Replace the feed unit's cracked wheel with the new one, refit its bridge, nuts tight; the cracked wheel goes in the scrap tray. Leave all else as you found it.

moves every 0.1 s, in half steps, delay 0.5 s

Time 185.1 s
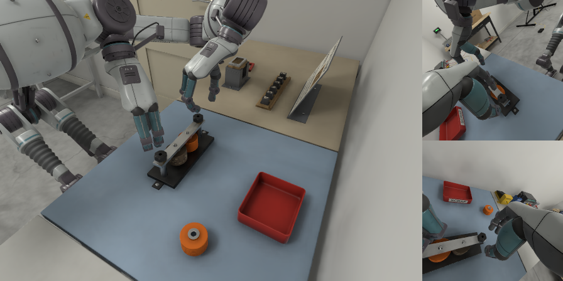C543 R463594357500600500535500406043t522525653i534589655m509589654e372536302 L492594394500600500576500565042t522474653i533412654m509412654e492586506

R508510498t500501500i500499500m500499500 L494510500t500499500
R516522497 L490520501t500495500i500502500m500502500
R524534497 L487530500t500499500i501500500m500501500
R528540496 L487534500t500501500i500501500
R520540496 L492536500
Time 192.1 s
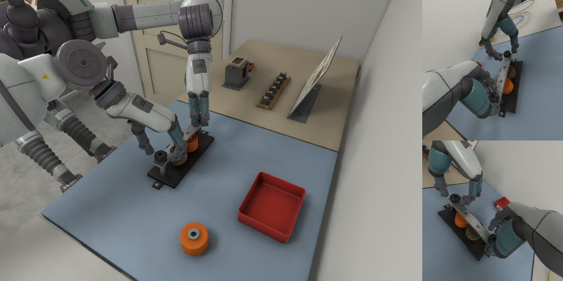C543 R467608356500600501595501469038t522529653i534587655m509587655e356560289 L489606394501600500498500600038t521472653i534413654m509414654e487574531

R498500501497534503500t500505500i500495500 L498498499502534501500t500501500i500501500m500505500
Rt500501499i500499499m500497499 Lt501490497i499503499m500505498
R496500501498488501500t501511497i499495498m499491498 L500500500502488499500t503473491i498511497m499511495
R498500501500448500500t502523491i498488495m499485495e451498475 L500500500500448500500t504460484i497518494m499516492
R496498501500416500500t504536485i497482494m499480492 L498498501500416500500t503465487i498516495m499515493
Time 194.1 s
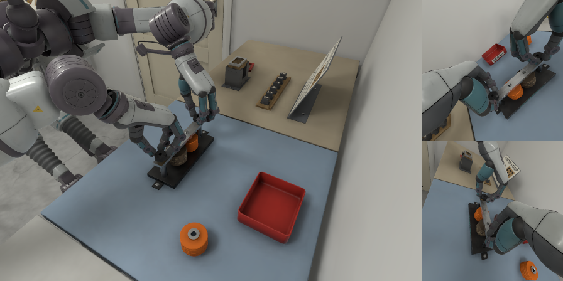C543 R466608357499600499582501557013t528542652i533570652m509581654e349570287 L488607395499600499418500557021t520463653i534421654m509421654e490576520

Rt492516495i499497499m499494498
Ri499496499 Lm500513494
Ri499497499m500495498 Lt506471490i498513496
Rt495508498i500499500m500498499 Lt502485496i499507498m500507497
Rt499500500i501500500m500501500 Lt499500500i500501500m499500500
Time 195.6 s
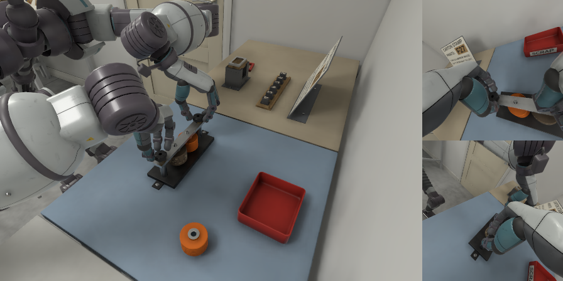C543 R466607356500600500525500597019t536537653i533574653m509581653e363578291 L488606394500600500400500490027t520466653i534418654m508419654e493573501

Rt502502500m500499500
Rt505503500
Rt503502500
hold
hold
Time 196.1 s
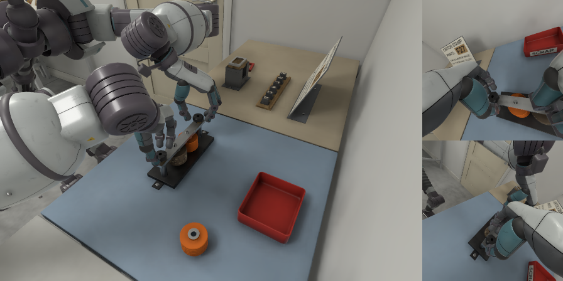C543 R467607356500600500525500597040t517526653i534586654m509588654e364578291 L488606394500600500400500490038t521472653i534413654m509413654e493573500

R498502492500490500500 L500500500500490500500e501476496
R498506486500482500500 L500500500500482500500e499454490
R498504488 Le498452499
R499500496500506500500 L500498500500506500500e495458512
R499500502500544500500 L499500502500542500500e495468552
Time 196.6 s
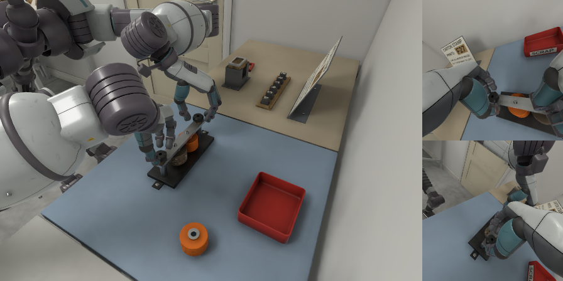C543 R467607356500600500525500597038t521528653i534586654m509587654e363578291 L488606394500600500400500490038t521472653i534413654m509413654e493573500

R499500502500578500500 L501500502500578500500
R499498502500588500500e428478476 L501498504498590501500
R499498502500586500500 L501498502498586501500
R501500502501582498500 L501500502498582501500
R500500500501580498500 L502500501499580502500
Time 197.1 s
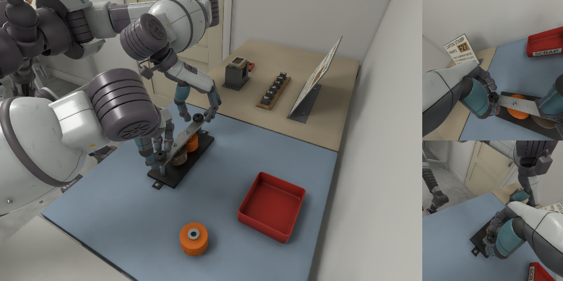C543 R466608354499600500530500595037t521529653i534586654m509587654e361578290 L488607394500600501400500496038t521472653i534413654m509413654e492562504

R501502502499578498500 L502500501497578503500
R501498502499578498500 L502498501497578503500
R501500502500578500500 L502500501496580501500
R501500502500580500500 L502500499498580501500e494516521
R501502502498580499500 L502502499499580502500
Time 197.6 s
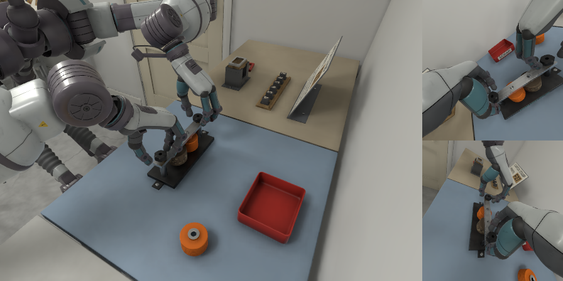C543 R466608354499600500592501540037t521529653i534586654m509587654e347572286 L488607394500600502431499573038t521472653i534413654m509413654e489567525

R501500502498580499500 L504500499499580502500
R502500501498582501500 L504502499499580502500e510554465
R502500501499586502500t501502500i500498500m500498500 L504500499499584502500t500498500i500502500m500503500e514578437
R502502501497594503500t501505500i500495500m500494500 L502502499501594504500t500494500i500505500m500507500
R502500501496590501500t500509500i500491500m500491500e598482545 L502500499501592502500t500491500i500508500m500509500
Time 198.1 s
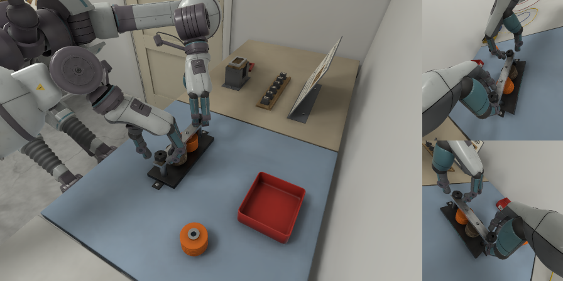C543 R466608354500600501597500475037t521529653i534586654m509587654e351567288 L488606394501600501491499600038t521472653i534413654m509413654e487572532

R502498501496562501500t500509500i500496500m500496500e565468534 L499498498501564502500t500491500i500505500m500505500
R501496502496534501500t500499500i500496500m500495500e534454523 L498500499502534501500t500497500i500499500m500501500
Rt502508498i499496499m500496498e512460511 L498500501502512499500t500493498i499504499m500504498
R500498500498488501500t504523493i498488497m500488496e486476496 L500500500502488499500t502477493i498511497m499512495
R498500501501446502500t505537486i497482494m499482492 L498500501502448499500t503468488i498516495m499517493
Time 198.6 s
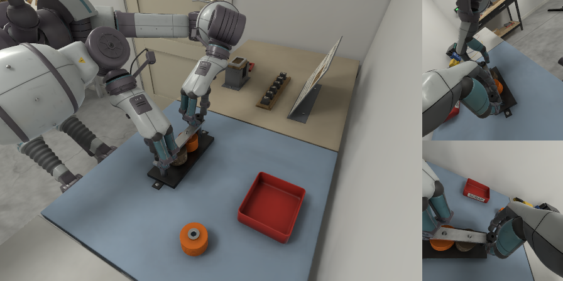C543 R467608355501600501544501410025t521534653i534580654m509580654e373564296 L489607394500600499569501572025t521465653i534419654m509420655e490586517

R498498499500414500500t505538485i497481493m499482492e412508458 L498500501499414498500t503474491i498512497m499513495
R498498499501408498500t504539485i497481493m499481492 L498498501498406499500t503470489i498514496m499515494
R498498499501410498500t503537485m499482492e407520464 L498498501498410501500t503467487i498516495m499517493
R498498499502412499500t502534487i497482494m499483493 L498500499498414501500t504464485i497518494m499519492
R498496499502414499500t502530489i498484495m499485494 L498498501499416498500t504465487i497516495m499517493
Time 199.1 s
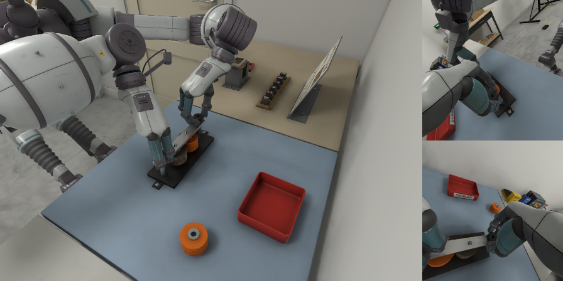C543 R467608355499600500551500414021t522536653i534578654m509578654e372557296 L489607394500600501563499577021t522463653i534421654m509422654e490585516

R498496499504416499500t501527491i498485495m499486494e443520484 L498498501499416498500t503468488i497515495m499515494
R498496499504418499500t500524492i498486496m500487495 L498498499499418498500t503470489i498514495
R498496499503422497500t500522493i498487496m500488495 L499498498499422498500t503472490i498513496m500513495
R498496499504422499500t500521493m500489495 L499498498501422498500t502474491i499512496m500512495
R498496499502422499500t500520494i498488496 L499498498501422498500t502475492i499511497e515480447
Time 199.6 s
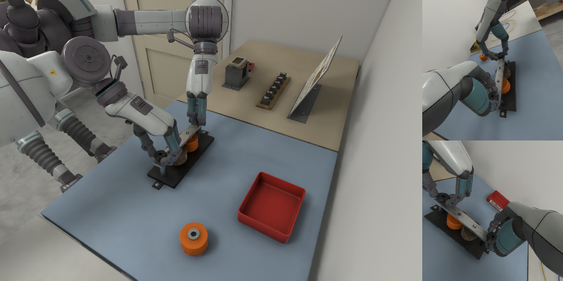C543 R467608354499600499598501480021t523537653i534579655m508578654e351562288 L489607395499600501485499599021t522463653i533421654m508422654e487581531

R498494499502422499500e531544505 L499498498501422498500t502476492m500511495
R498494499502422499500t500521493i497487496m500487495e547574511 L498498501501422498500t502477492i498510497
R499494498501414502500t501522493i497486496e579596524 L499498498502414499500t502477493m500511496
R498494499501404502500m499486494 L499498498504406499500t503475492i498511497e512488390
R498494499501428502500e566536526 L500498500504428499500t503473491i498512496m500513495
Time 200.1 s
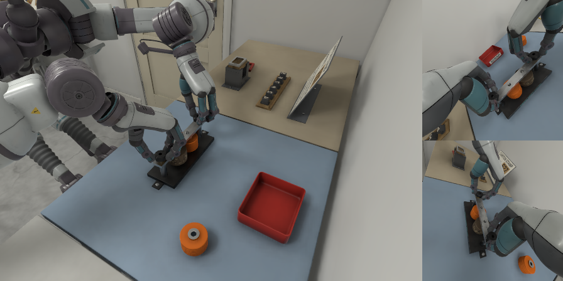C543 R467608354500600499582500557021t522537653i535579655m509579655e346568286 L489607395499600499418500557021t521464653i534422654m508422654e489576524

R498494499501468502500t501522493 L498498501504468499500
L498498501t504474491i498510497m500512495
hold
Rt501519494i499487496m500488495 L498498501502500499500t503477493i498509497m499510496
R496494499498494501500t500509498i499494499m500494498 L500498500502492499500t501489497i499504498m499505498e500478494
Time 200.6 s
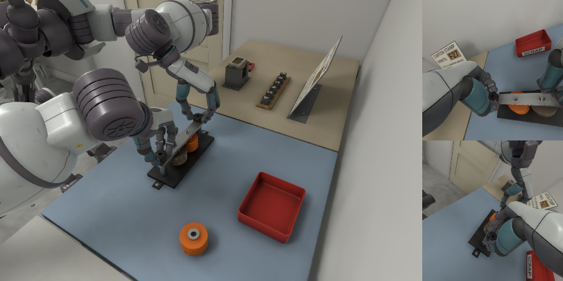C543 R467609354501600500527499596021t522538653i534580655m508579655e363586292 L489607394500600499400499494021t520464653i534422654m509423654e493573502

R496494499498486501500t500499500i499500500m500499500 L500498500500484500500t499500500i500501500m500501500e498458488
R495494497500488500500i499501500m500501500 L500498500500486500500t499501500i501500500m501499500e498456492
R498496499500498500500i500501500 L500498500500498500500i500499500e497462503
R498498499498532501500t501500500m500500499 L498500499500532500500t501500500m500499500e495464539
R498500501498574501500t500498500i500501500m500500499 L498500501500572500500t501501500i500498500m500498500
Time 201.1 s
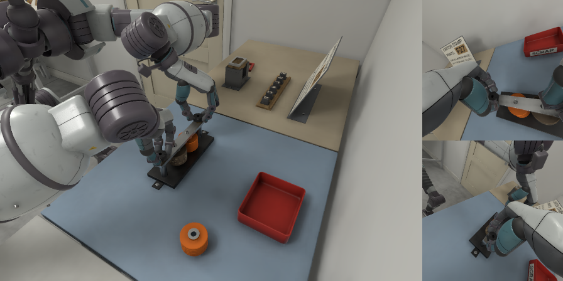C543 R467608354500600500522500598022t521537653i534579655m508580655e365587292 L488607394500600500401500488022t521464653i533421654m509422654e493571500

R498500501500594500500t500494500i500506499m500504499 L499498502500592500500t501505499i500494500m500493499e489504602
R499500502502594499500t500494500i500507499m501505499 L501498502499592502500t500506499i500493500m500491499e488528598
R501500502502590499500i500506499m501505499 L500500500497590503500t500504500
R501504502500586500500i500501500m501502500e459474488 L502504501497586503500t500501501m500498501
R501500502499584498500m500499500 L502498501496584501500
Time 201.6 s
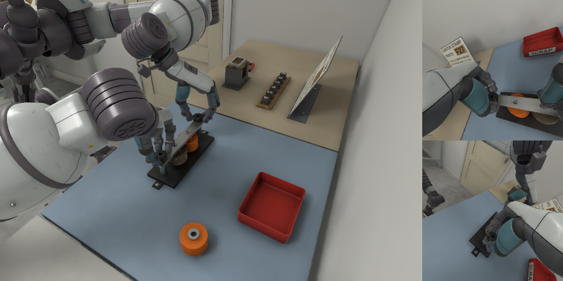C543 R466608354499600499541501591027t521536653i534582656m508583656e360586291 L488607394500600501400500508027t521467653i534420654m509420655e492562507

R501500502499584498500i500498500e500494500 L502498501496584501500m500502500
R501504502499584498500 L502502501499582502500
R502504501499582498500 L504502499499582502500
R502502501499580498500 L504500499499582502500
R501500504498580501500e562484517 L502500501499580502500
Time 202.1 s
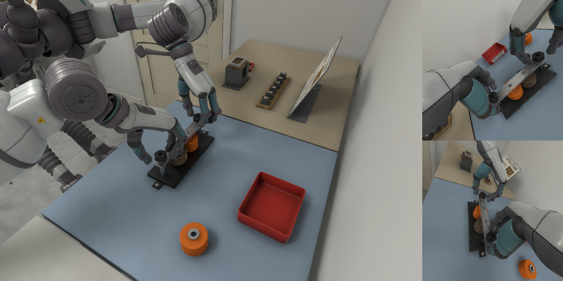C543 R466608354499600500597501525037t521530653i534588655m509588655e348579287 L488606394501600501444499583039t521472653i534413654m509412655e488568528

R501498504498582501500t500499500 L502500499499580502500t500499500i500499500e510552459
R503500503498588501500t500502500i500496500m500496500 L502500499499586502500t500496500i500502500m500504500e514576435
R504502501498596501500t500506500i500493500m500493500 L502504499501596502500t500492500i500506500m500507500
R502502501496586501500t500509500i500490500m500495500e585468539 L501502498501586502500t500495500i500510500m500510500
R501500502496558501500t500508500i500495500m500495500e552446526 L499500498502558501500t500495500i500509500m500505500
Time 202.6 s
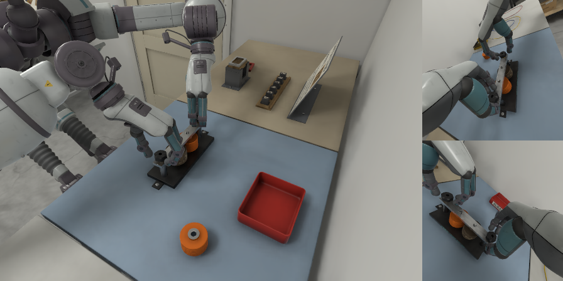C543 R466608354500600501591501459037t521530653i534587655m509587654e358578289 L489606394501600501509499600038t521471653i534413654m509413654e488575531

R498496501496530501500t501499500i500499500m500498500e523444514 L496498501502528501500t500500499i500499500m499500500
R498498501498508501500t502505499i499498499m500498499e506460506 Lt501493498i499501499m500501499
R500498500498480501500t502511497i499494498m500495498e476458491 L500500500502480499500t502486497i499503499m500505498
R500500500500440500500t502517495i499491497m500493497e437470471 L500500500502440499500t502482495i499507498m500508497
R498498501502412499500 L496498501500412500500
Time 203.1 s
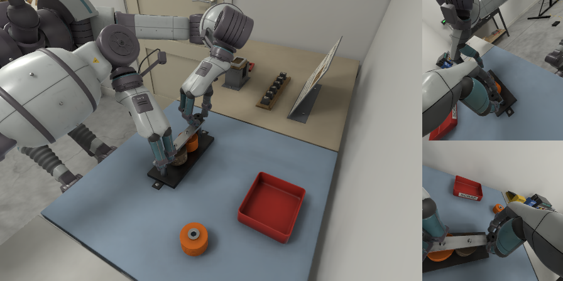C543 R467608355500600501540501408026t520534653i534580655m509581655e377571297 L489607394500600499573500569025t521466654i534419655m509421655e491586514

R498496499501406498500t503517496i499491498m500493498 L496498501498406499500t502483496i499509498m499508497
R498498499501410498500 L498498499498410499500i499508498
R498496501503412497500 L498498499498414499500e490474541
R498498501504414499500t502515496i498490497 L498498499498416499500t503483495
R498498499503416497500 L498498499498416499500
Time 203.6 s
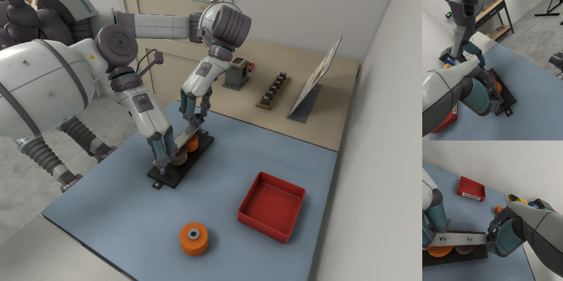C543 R467608355499600500568500427023t521536652i534580654m509578654e367564293 L489607394500600501546499589023t520463653i534419654m509421654e490585521

R498496499503418497500 L498498499499418498500
R498496501504418499500 L498498499499420498500e509478474
R498496501502418499500 L498498499499420498500
R498496501502420499500 L498498499499418498500
R498494501502420499500e534542508 L499498496501418498500e517480426
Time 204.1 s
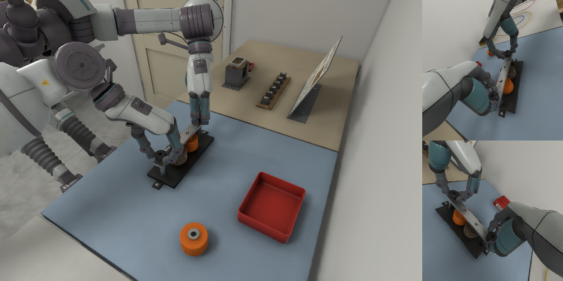C543 R467608354499600499600501498022t521536653i534580655m509579654e349570287 L489607395499600501467499595022t521464653i534420654m508422654e487579531

R498494499502416499500e558576520 L499496496501416498500
R498494499502404501500e583576531 L499498496503406497500
R497494497501406502500t501510498i499493498m500494498 L499498498503406497500t502489498i499505499m500504499e511482392
R496494499501434502500t501502500i500498500m500498500 L499496498503434497500t501497500i500501500m500501500e505464427
R496494499499466502500t500499500i500501500m500500499 L499496498502464499500t501500500i500499500m500499500e500452466
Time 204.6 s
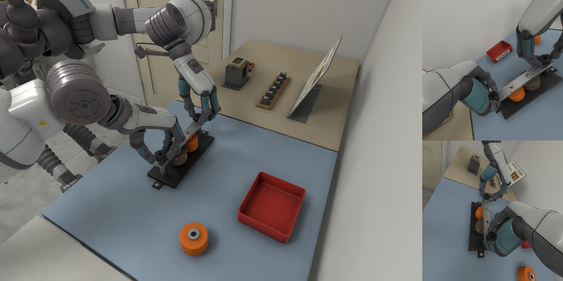C543 R467608354500600499574501567023t521537653i534580655m509579655e350578287 L489607395499600499412499547022t521464653i534420654m508422654e490575519

Rm500500499 L498498501502488499500t501500500
R496498499498514501500t501499500i500501500m500500499 L499498498502512499500i500498500m500499500e496462516
R498500501500556500500t501498500i500501500m500499499 L499500498502554499500t501500500m500499500e494466561
R498500501501590502500t500496500i500504500m500502499e426480470 L498496501500588500500t501503500i500496500m500496500
R496502501501598502500t500494500i500506499m500506499 L497500505500596500500t501505499i500495500m500493499
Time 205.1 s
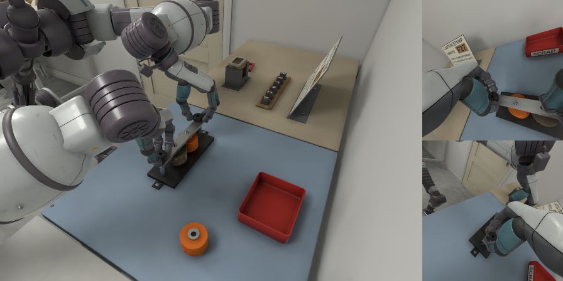C543 R467608354500600500517500599025t520536653i534582655m509582655e367588293 L488606394500600499402499482026t520466654i534420654m508421654e492567500

R501502502500592500500e435474478 L501500504498592501500m501492499
R502502499501588498500i500502499 L504500499497586503500t500502500m501496500e485532586
R500500500501584498500i499500500m500500501 L502500499497584503500
R499502502499582498500m500499500e484468495 L502500501499582502500m500501501
R501500504499582498500 L502498501498580501500
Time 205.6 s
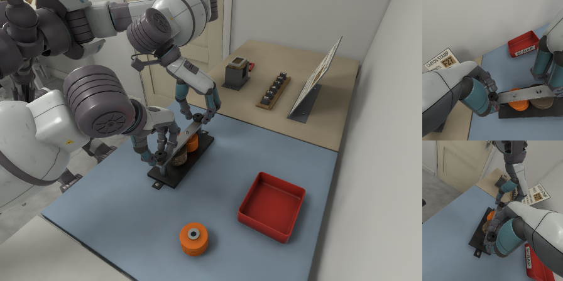C543 R466608354499600499565501576033t521532653i534585655m509586655e355585289 L488606394500600501406500535032t521469653i534415654m508416654e491564515

R501500502499582498500i500499500 L502500501497580503500
R502502501500582500500e538482507 L502502501497580503500
R502502501498582501500 L504502501499580502500
R502500501498582499500 L502502499499580502500e509540468
R502500501498584499500t500501500i500499500m500498500 L501500498501582502500t500497500i499501500m500502500e513568446
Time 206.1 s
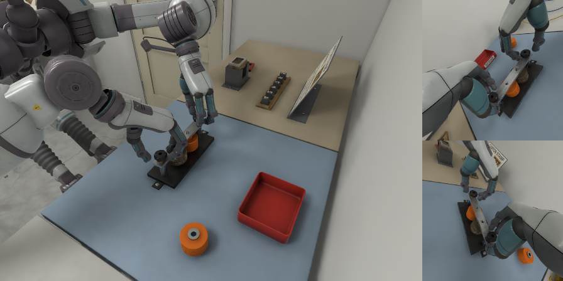C543 R466608354499600500600501510038t521529653i533588654m509587654e349577287 L488606394501600501458499591038t521471653i534413654m509413654e487570531

R502500501498590501500t500505500i500496500m500495500 L501502498501592502500t500494500i499505500m500506500e516570422
R504500501498596501500t500508500i500492500m500492500e600484545 L502504499501596504500i500508500m500509500
R502500501496574501500t500509500i500491500m500495500e576476537 L502502499501574504500t500495500i500506500m500505500
R501498504496542501500t500499500i500496500m500495500e540464521 L499500498502542501500t500496500i500504500m500505500
Rt502501500i500501500m500499500e513464509 Lt500497499i500501499m500501499
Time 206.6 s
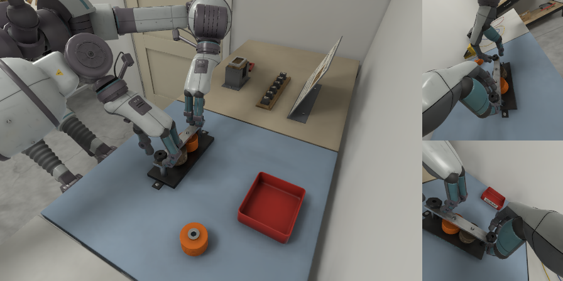C543 R466608354500600501579501439037t521529653i533587654m509587654e363573291 L489606394501600500530500595037t521470653i534414654m509413655e489580526

R500498500498500499500t503508498i499497499m500497499e493464498 L498498501502498499500t501491497i499504498m500504498
R500500500500462500500t502515496i499494498m500495497e456466480 L499500502500460500500t501488496i499505498m500505497
R500500500500422500500t501515496i499492498m500494498 L498498501500422500500t502487497i499506499
R498498499501406498500t502516496m500494498 L496496501500408500500t502486497i499507499m499506498
R498498499501408498500 L498498501498408499500t502485496
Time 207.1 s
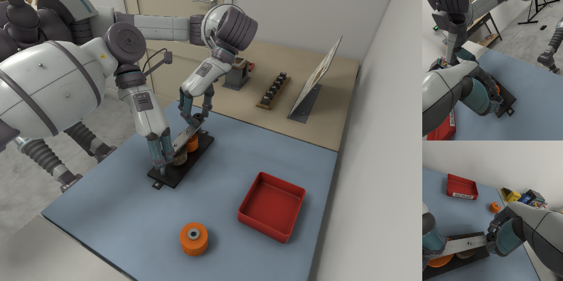C543 R467608355500600500537501407026t520533653i534581655m509580655e378566298 L489606394500600500575500566025t521466654i534419655m509421655e491586512

R498498499501412498500i499492498 L498498501498412499500t503484496i499507498m500507498
R498498499503414497500t501515496 L498498501498414499500m500506498e491472538
R499496498503416497500 L498498499499416498500
R498496499503418497500 L498496499499418498500
R499496498504418499500e470520492 L498498499499418498500
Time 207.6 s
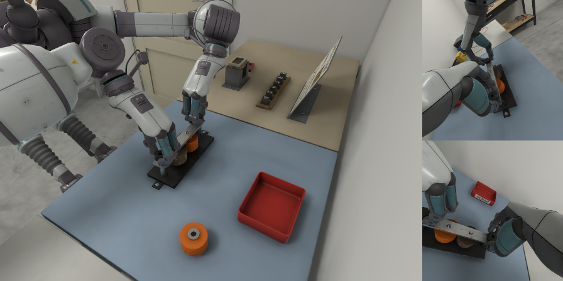C543 R467608355499600499584501446023t521536653i534580654m509579654e361565290 L489607394500600501522499598023t520464653i534421654m508422654e488583526

R499496498504418499500 L498498499499418498500
R499496498502420499500 L498496499499420498500e513482448
R499496498502420499500 L499496498501420498500
R498494499502418499500e546558513 L499496498501418498500e516478422
R498494499502410499500e570588524 L499498498501410498500
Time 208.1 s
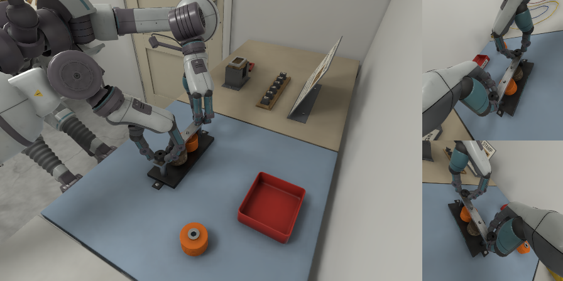C543 R467608354499600499596501528023t521537653i534580655m509580654e347572286 L489607395499600500441499581022t520464653i534421654m509422654e488578529

R498496499500402500500t502513496m499491496 L499496498503402497500
R498494499500426500500 L499496498503426497500e508490410
R498494501501468502500 L499496498503466497500t505483495
hold
R498494499498500501500
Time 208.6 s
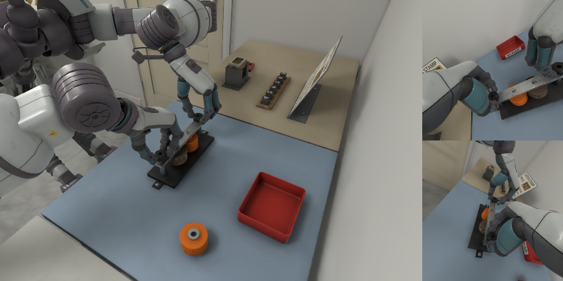C543 R467608354500600500555500584023t520537653i534581655m509581655e356585289 L488607395499600499403499524022t520464653i534421654m509422654e492573512

L500496500
Rt502512497m500493497 Lt504485496i499506498m500505498
R498494499498494501500t501505499i499496499m500497499 L500496500500494500500t502493498i499503499m500502499e499480496
R498494499498486501500t500499500i500501500m500501500 L500496500500484500500t499500500i500501500m500499500e497456490
R498494499500488500500 L499496498500486500500t500501500i500499500e498454492
